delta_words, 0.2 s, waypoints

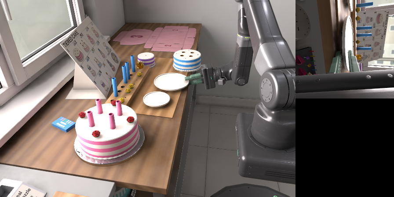R 157 590 1072, -98 21 5, -21 -98 1, 15. Base. Camera 612, -3 53 84, 100 6 0

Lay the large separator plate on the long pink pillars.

R right 0 tipleft 6 close 15 B500500500
